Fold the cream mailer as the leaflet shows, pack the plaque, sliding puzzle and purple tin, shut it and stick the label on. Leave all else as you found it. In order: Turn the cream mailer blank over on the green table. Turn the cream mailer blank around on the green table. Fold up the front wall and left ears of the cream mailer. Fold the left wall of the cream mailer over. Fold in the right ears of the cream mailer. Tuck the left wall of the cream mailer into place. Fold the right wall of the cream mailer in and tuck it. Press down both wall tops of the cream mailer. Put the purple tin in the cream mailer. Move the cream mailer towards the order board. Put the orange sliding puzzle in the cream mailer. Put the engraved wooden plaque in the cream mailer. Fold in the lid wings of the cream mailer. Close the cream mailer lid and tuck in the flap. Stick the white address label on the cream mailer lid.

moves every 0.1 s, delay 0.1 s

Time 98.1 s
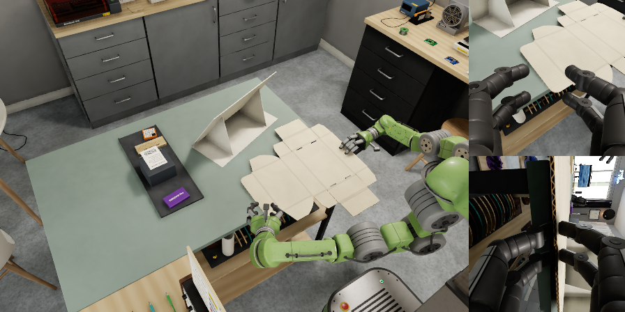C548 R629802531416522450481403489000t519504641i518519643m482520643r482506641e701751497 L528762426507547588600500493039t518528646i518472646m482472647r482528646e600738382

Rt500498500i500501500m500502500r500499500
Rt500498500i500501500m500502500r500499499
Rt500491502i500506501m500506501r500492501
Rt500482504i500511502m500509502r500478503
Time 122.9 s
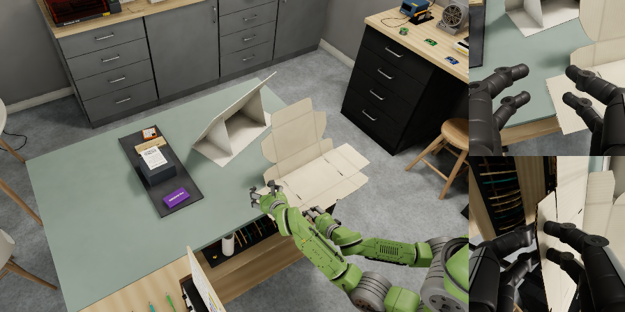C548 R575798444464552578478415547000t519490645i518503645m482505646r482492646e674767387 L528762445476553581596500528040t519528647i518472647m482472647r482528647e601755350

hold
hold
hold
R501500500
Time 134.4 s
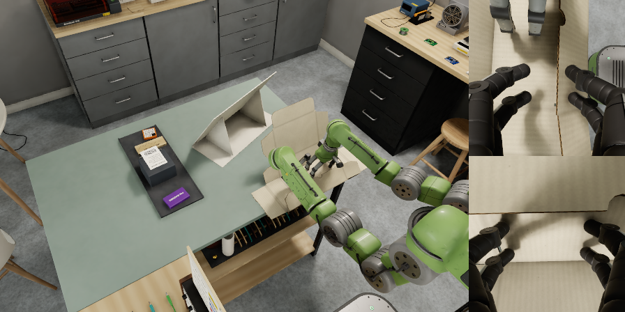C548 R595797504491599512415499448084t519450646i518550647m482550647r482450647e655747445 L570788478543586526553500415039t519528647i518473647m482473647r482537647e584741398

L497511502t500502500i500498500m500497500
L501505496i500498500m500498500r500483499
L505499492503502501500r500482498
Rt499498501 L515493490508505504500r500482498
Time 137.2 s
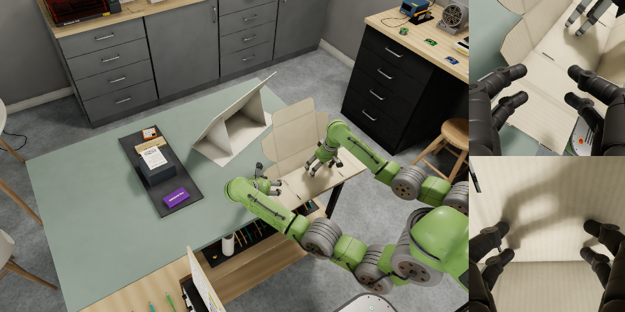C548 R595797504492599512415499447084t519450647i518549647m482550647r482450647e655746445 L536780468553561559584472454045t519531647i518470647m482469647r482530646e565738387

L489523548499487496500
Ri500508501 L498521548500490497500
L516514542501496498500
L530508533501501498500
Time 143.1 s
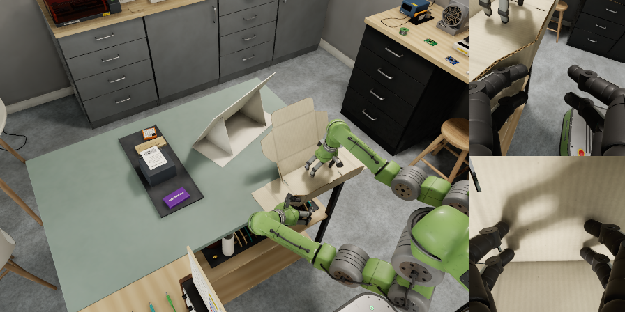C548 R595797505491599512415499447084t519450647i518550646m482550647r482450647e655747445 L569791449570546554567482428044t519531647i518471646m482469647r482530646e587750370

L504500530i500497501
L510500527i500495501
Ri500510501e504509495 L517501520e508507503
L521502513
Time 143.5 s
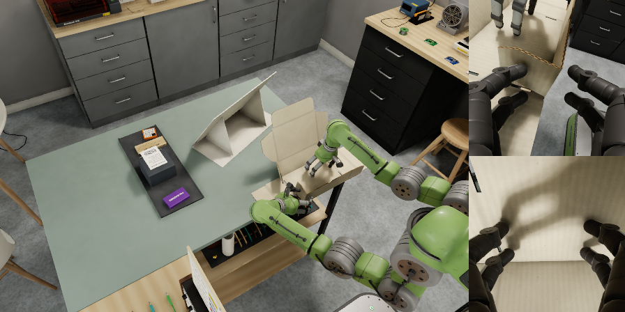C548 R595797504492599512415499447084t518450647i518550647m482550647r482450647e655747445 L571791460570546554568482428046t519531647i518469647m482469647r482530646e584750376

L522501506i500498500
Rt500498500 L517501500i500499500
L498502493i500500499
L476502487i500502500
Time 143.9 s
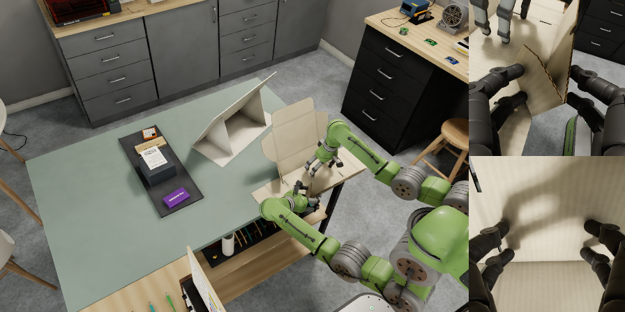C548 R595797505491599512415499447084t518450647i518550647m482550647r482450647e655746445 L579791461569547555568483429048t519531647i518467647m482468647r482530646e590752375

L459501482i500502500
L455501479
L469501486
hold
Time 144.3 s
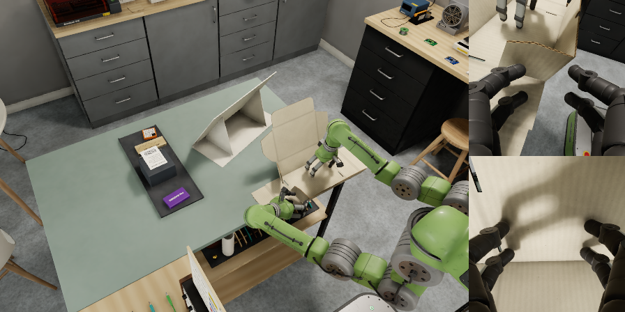C548 R595797505491599512415499447084t518450647i518550647m482550647r482450647e655746445 L563791453570546555568482429047t519531647i518468647m482469647r482530646e582750375

Ri500510500
hold
hold
hold
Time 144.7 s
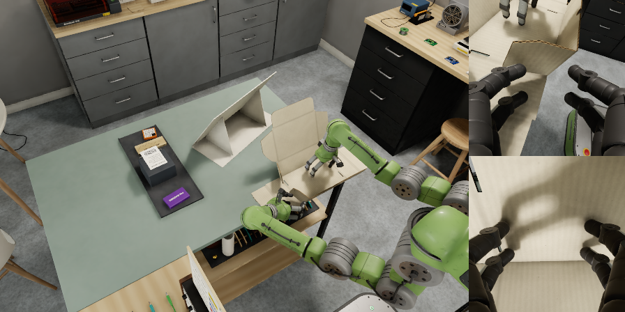C548 R595797505491599512415499447084t518451647i518550647m482550647r482450647e655746445 L562791452570546555568482429047t519531647i518469647m482469647r482530646e580749375

R503512498 L498498504502505505500t500494500i500506500m500506500r500495500
R503500498t500501501i500502501m500498500r500502500 L496495506505511511500t500488500i500512500m500512500r500489500
R502478498t500507500i500492500m500492500r500508500 L495491508509517516500t500488500i500512500m500512500r500488500
R502456497501503500500t500512500m500488500r500511500 L497488508511521519500t500492498i500512497m500511497r500489498
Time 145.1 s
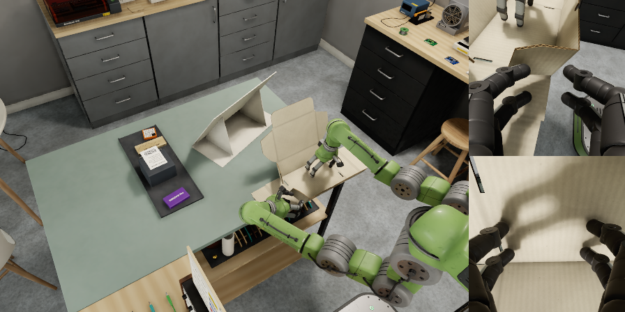C548 R596797504492599511415499447087t518450647i518553647m482549647r482451647e655746445 L561790454570551550561493421031t519523647i518476647m482476647r482524647e579748377

R506450492499512503500i500490500m500488500r500511500 L498486507512523521500t500498500i500502500m500502500r500499500
R512461487497522505500t500506500i500489500m500488500r500512500e507489497 L498486506511523521500t500497499i500504499m500504499r500497499
R516475484495533506500t500506500i500488500m500488500r500512500e511497493 L497486507511523521500t500488496i500516494m500516494r500485494
R518484483493540508500t500510500i500488500m500488500r500512500 L497488509511523521500t500481492i500527488m500527488r500473488
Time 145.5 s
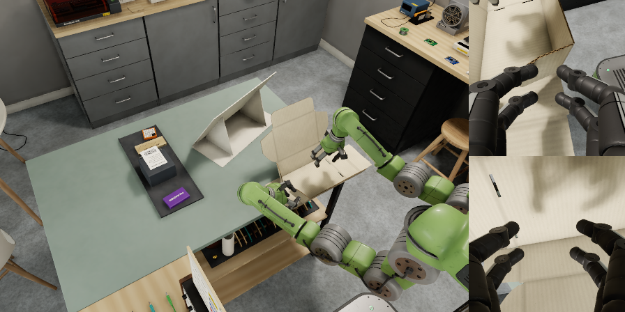C548 R598779501490599511406494467062t518462647i518539647m482535647r482465647e656741443 L559785457568563537530521407018t519517646i518483646m482483646r482518646e576744383

R519489481492543508500t500512500i500488500m500488500r500512500 L497489509511523521500t500504502i500496502m500496502r500503502
R521490479492543508500t500513500i500487500m500494500r500506500 L497488508512523521500
R524494475492543509500t500506500i500494500m500495500r500506500 L497487508512523521500
R528498471492543509500t500505500i500494500 L498487507511523521500
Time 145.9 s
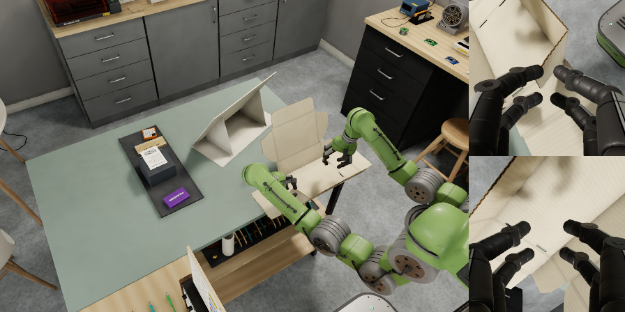C548 R605774493484598509406482527033t518476647i518525647m482523647r482476647e664742437 L557780461558577528489541409015t519516646i518486646m482485646r482515646e575741389

R530500469492543509500t500510496i500486495m500484495r500516495 L498487507511522521500t500501500
R529504470493541508500t500502500i500498500m500499500r500501500 L497488507512522520500i500499500
R519520479494531506500t500499500e523515477 L496489505512521519500e506500503
R506534489496519503500m500507502e509511491 L494490500513518517500e506504497
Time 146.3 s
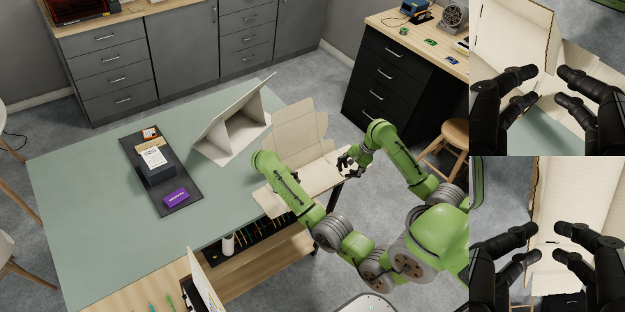C548 R616776481477597512440476576019t518482646i518517645m482515645r482484645e678745424 L555776464543587526449546427020t519518647i518482647m482482647r482517647e578741392

R498533498498508501500e504504496 L486494483515508506500e502514480
R496523500t500502500i500497500m500497500r500503500 L477498464518497494500
R497513500t500504500i500494500m500495500r500505500 L472502451519490486500
R499507498t500504500m500495500r500506500 L471507446519488483500
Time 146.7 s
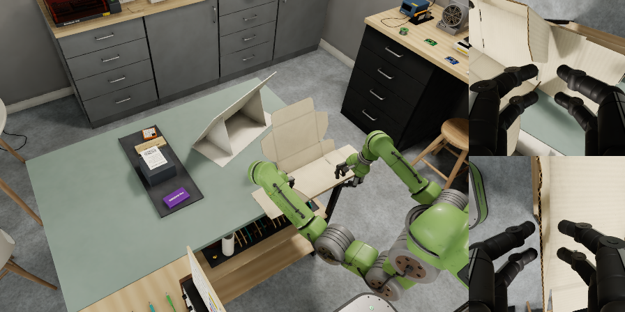C548 R615788480477597512449478583023t518481646i518520647m482519647r482481647e682748419 L548774456541581542443559443020t519518647i518482647m482482647r482518647e578746384

R500502499t500504500i500494500m500495500r500505500e496513504 L474520450518489485500e497509476
Rt500504500i500494500m500495500r500506500 L477535457515491488500
Rt500504500i500494500m500495500r500506500 L480544463513492490500
Rt500504500i500494500m500495500r500506500 L483547466512493491500
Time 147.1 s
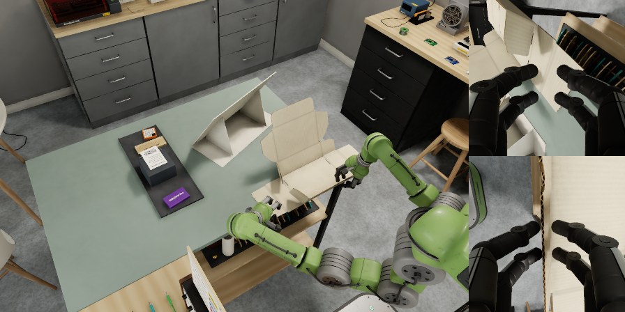C548 R615789480477596512449477583011t518486646i518512647m482513647r482488647e681752420 L536783437548559566465581453020t519518647i518482647m482482647r482518647e578752368

Rt500504501i500494500m500495500r500506500 L491551478512494492500
Rt500504501i500494500m500495500r500506500 L501552492512495493500
Rt500505500i500499499m500495500r500501499 L512547510511496494500
Ri500497499m500498500r500503499 L519539520509497495500
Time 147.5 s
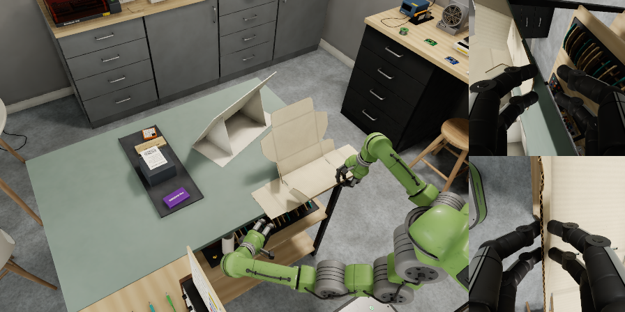C548 R615789480477596512449477583001t518490647i518508648m482508647r482492648e681752420 L533804430548539578479592466020t519518647i518482647m482482647r482518647e576760362

Rt500511494i500482491m500484492r500518491 L515523517
Rt500520488i500469481m500471481r500532481 L508508508
Rt500527483i500461472m500462472r500540472
Rm500463473r500539472 L502499499500500500500
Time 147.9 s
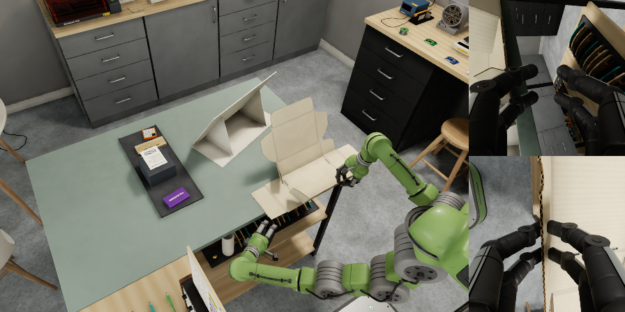C548 R615789480477596512449477583000t518493646i518506646m482506646r482493647e681752420 L538812436548533581483594472020t519518647i518482647m482482647r482518647e577764364

Rt500525484m500464474
hold
hold
hold
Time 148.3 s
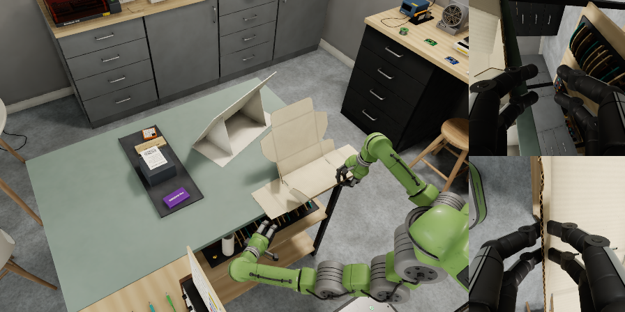C548 R615789480477596512449477583000t518493646i518506646m482506646r482494647e681752420 L538812436548533581483594472020t519518647i518482647m482482647r482518647e577764364

L502498500
R502500501 L502497499
L502497499
hold
hold
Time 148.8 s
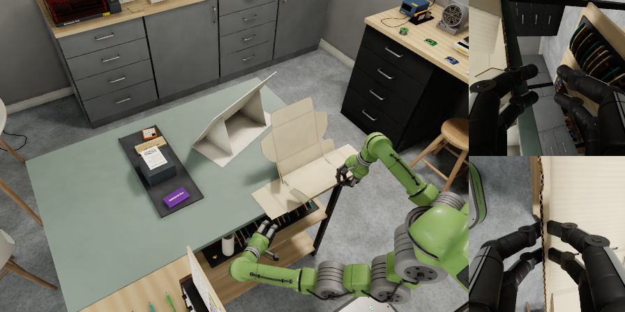C548 R615789480477596512449477583000t518493646i518506646m482506646r482494647e681752420 L538811436548533581483594472020t519518647i518482647m482482647r482518647e577764363

hold
L510500511501500500500
L517499522502500499500
L515492520502501499500
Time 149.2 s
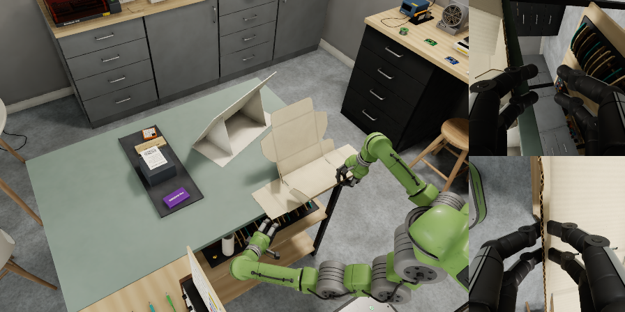C548 R615789480477596512449477583000t518493646i518506646m482506646r482494647e681752420 L540811439548532581484595472020t519518647i518482647m482482647r482518647e578765364

L507481510501502500500t500502500i500498500m500497500r500503500
R501499499 L502472505499503501500i500497500m500496500
L500467505498505501500i500498500
L500462508497507502500t500504500i500496500m500494500r500504500
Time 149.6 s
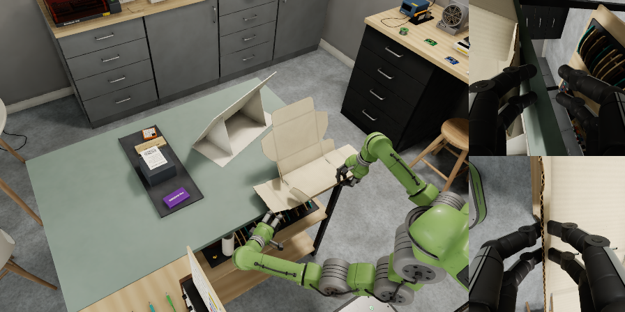C548 R615789480476596512449477583000t518493646i518506646m482506646r482494647e681752420 L543803443551532580483595473024t519520647i518480647m482480647r482520647e581764365

Ri500463474 L502459511495509504500t500502500i500498500r500502500
R501500500500500500500 L508458516493510506500t500506500i500494500m500491500r500506500
R501500501499500499500 L515459520491510507500t500502500i500498500m500494500r500502500
R499499504493500495500 L522463523490510508500t500506500i500492500m500490500r500506500
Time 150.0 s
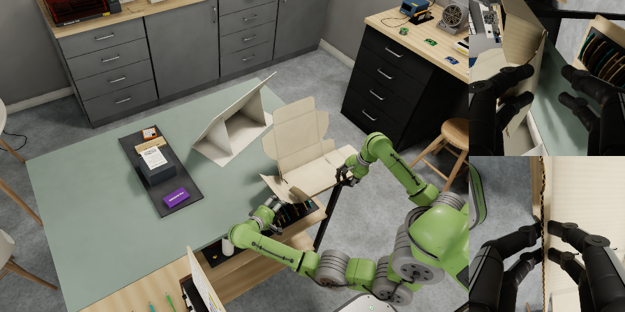C548 R615789480476596512449477583000t518494646i518506646m482506646r482494647e681752420 L545787448558542570473591468032t519524647i518477647m482475646r482524647e578758369

R497498507487500491500 L526468525490509509500t500502500i500495500m500494500r500502500
R495498509483499489500 L528475527490508509500t500506500i500488500m500495500r500507500
R495499509484499489500 L527482525491507509500i500488500m500499500
R497499505490499493500 L518490516494505506500i500488500
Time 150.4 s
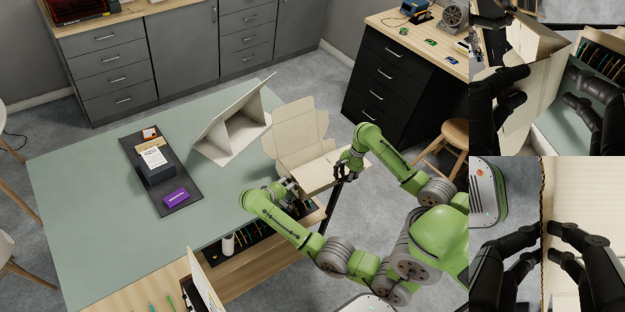C548 R613788483487599493448499585000t518493646i518506646m482506646r482493647e674744430 L556776458559559555457581460042t519529647i518472646m482468647r482529647e579751377

hold
hold
R502498497500500500500
R501499499 Li500498501
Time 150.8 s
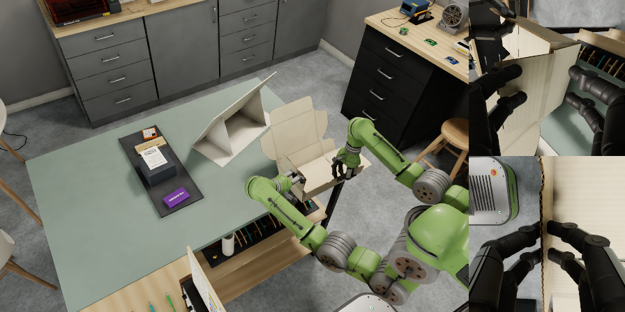C548 R613788483492599487448507585000t518493646i518506646m482506646r482494647e669739435 L559774461558563551453578458052t519532647i518464646m482468647r482532647e580749380

Li500499501
Li500500501
L501499500i500501501
L506498504498501503500t500503500i500499500m500498500r500503500
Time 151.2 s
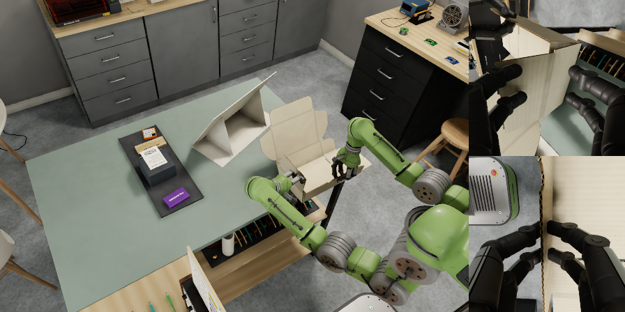C548 R613788484492599487448507585000t518493646i518506646m482506646r482494647e669739435 L558774461558563551453578458051t519532647i518464647m482468647r482532647e580749380

L515496511493503508500
L520497516490504512500t500505500i500496500m500496500r500505500
L520500516488504514500i500495500r500503500
Rt500513493i500479489m500480489r500522488 L517506514487505515500t500505500i500492500m500495500r500504500
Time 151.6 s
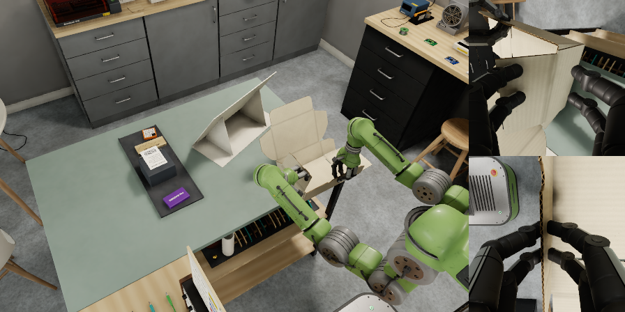C548 R613788483492599487448507585000t518493646i518506646m482506646r482494647e669739435 L564774465552574542442567453055t519536647i518465646m482465647r482536647e582747384

Rt500499500i500499500m500499500r500501500 L514509511487505517500i500492500r500503500
Ri500501500m500501500r500499500 L511512508487505518500t500504500i500491501m500495500r500504500
Rt500499500i500501500m500502500r500499500 L509513506487504518500i500492501m500497500
R501494499t500499499i500501499m500502499r500499499 L506511504490503514500i500493501
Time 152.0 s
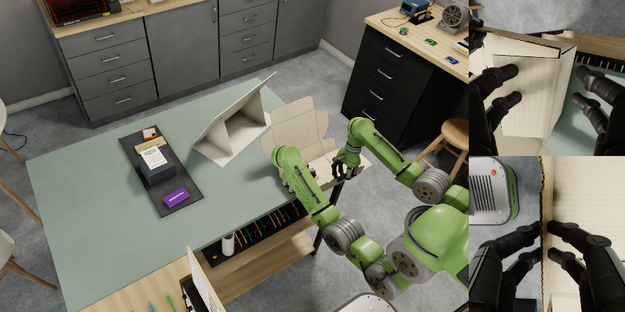C548 R613788484492599487448507585001t518491646i518508647m482508647r482491648e669739435 L568778469534591524425542449065t519540647i518459646m482460647r482539647e587744391

R502485501t500498499i500502499m500502499r500499499 L503507501
R502476503t500491500i500510499m500508500r500490499 Lr500501500
R503470504t500486501i500515500m500514501r500484499 L501504498499500501500i500498501
R507468507497501505500t500483501i500518501m500517501r500478499 Li500500501
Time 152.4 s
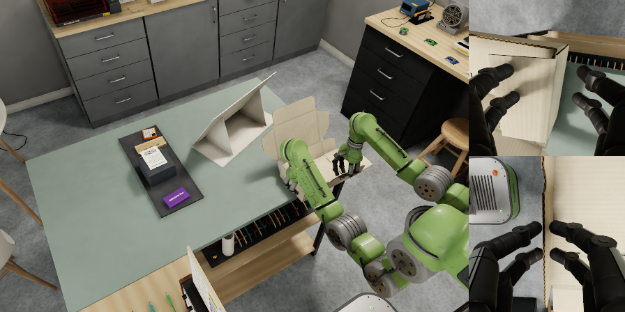C548 R613781484491599487448507585012t518485646i518513646m482513646r482486647e669736436 L569780470526595518421532448071t519541647i518455647m482458646r482540647e589744395

R514469514493504515500t500490501r500487500 Li500501500
R523477522490506523500t500495500i500507500r500495500 Li500503500
R529489528490506526500i500502500m500503500e530509514 Li500504500e500501501
R532500532490506526500e529515517 Li500504501e500500501
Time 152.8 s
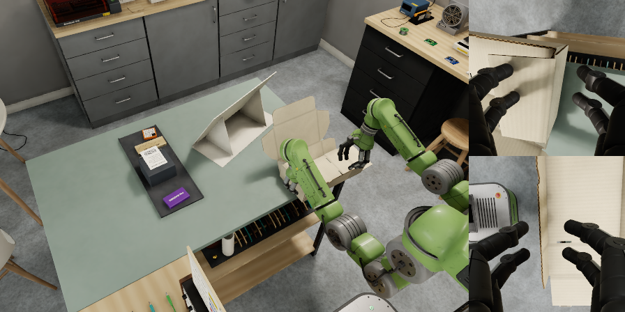C548 R619770491468592479452503588040t518472647i518528647m482527647r482471646e675731438 L569780469526595518421532448071t519541647i518454647m482459646r482541647e589743395

R533508535489506526500 L501503499i500505501m500501501
R533511536489507526500 Li500505500
R533513536490507526500 Li500505500
R529516534490507525500 Li500506500
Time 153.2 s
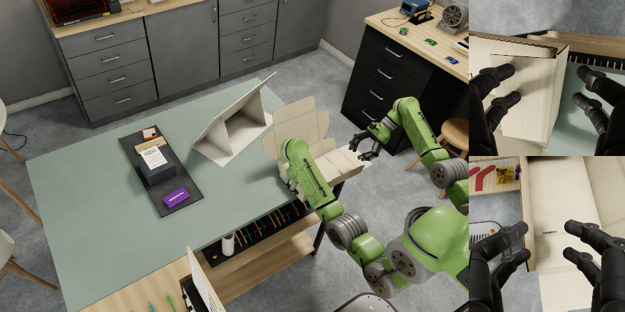C548 R632773505434570471460500592040t518472647i518528647m482528647r482471646e687736446 L569780470526595518421531448069t519541647i518456647m482460647r482541647e589743395

R521522531490506525500 Li500506500m500499500
R511527526490506525500 Li500506500
R502531522491507524500 Li500506500
R497529516493506519500 Li500506500m500498500
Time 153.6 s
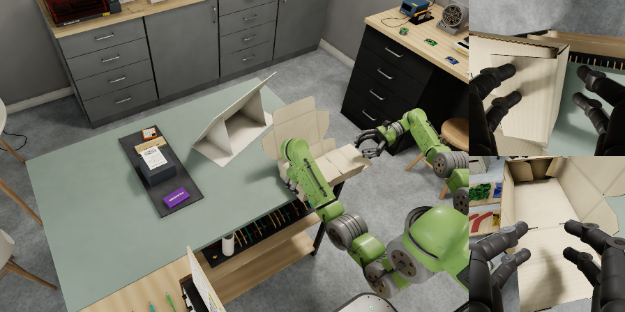C548 R640781518412536470468499595040t518472647i518528647m482528647r482471646e696740459 L569780470526595518421531448068t519541647i518457647m482461647r482541647e589743395

R496518508496504510500 Li500507500
Lm500497500
Li500507500
R499499497
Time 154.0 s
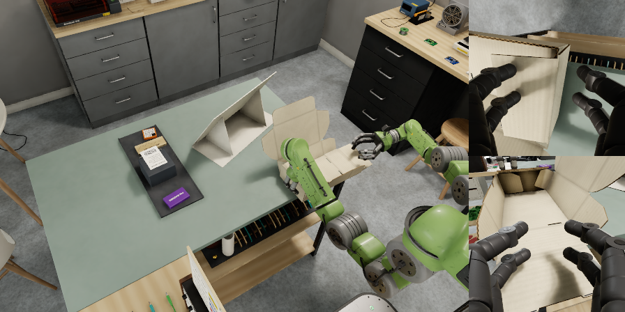C548 R639787522406522473472500596040t518472647i518528647m482528647r482471646e698742467 L569780470526595517421531448067t519541647i518458646m482459647r482541647e589743395

R499499498500500500500 Li500507500
hold
Li500508500
Rt500499500i500502500m500502500r500499500
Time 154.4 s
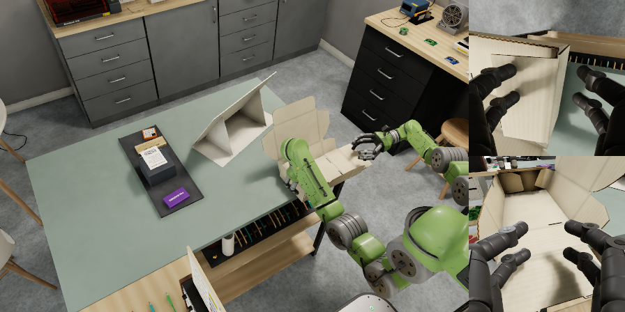C548 R639787521406522473473500596040t518472647i518528647m482528647r482471646e698742467 L569780470526595517421531448067t519541647i518458646m482458646r482541647e589743395

Rt500485502i500516502m500516502r500485502
Rt500458499i500542499m500542499r500459500
Rt500442489i500558490m500558490r500440490 Li500508500
Rt500446480i500554482m500554482r500445482
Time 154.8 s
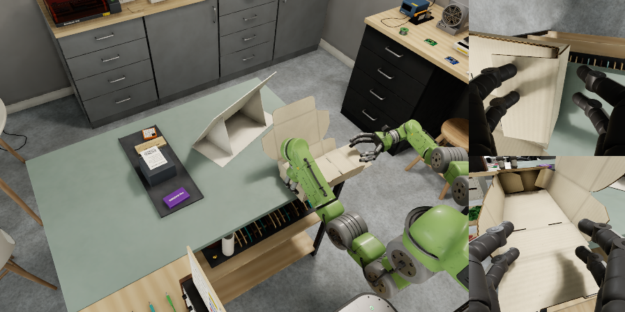C548 R639787521406522473473500596094t518444648i518554649m482554649r482446649e698742467 L569780470526595517421531448067t519541647i518458646m482458647r482541647e589743395

Rt500467482i500538481m500538481r500463481 Lm500500501
Rt500484489
Rr500492494
Rt500497496 Lm500501500
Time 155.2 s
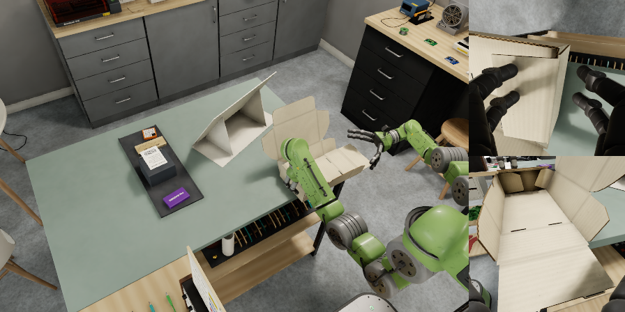C548 R639787521406522473472500596126t518401631i518601630m482601630r482399630e698742467 L569780470526595518421531448066t519541647i518460646m482458647r482541647e589743395

Rt500499498
hold
hold
R495513500 Li500506501
R489526500
